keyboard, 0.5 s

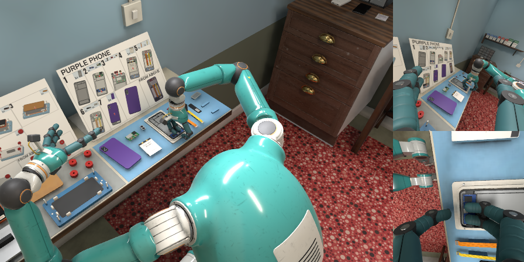R -25 955 900, 9 99 -6, -71 10 70, 21, tips 0 -20 130, 12 18 129, -12 18 130. L -315 677 640, 34 7 94, 90 -31 -30, 126, tips 0 75 145, 12 -74 147, -12 -74 147. Base. Camera 967, 3 72 70, 100 -4 0

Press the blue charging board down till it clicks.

R> f7 z2 index 0 2 2 middle 0 1 1
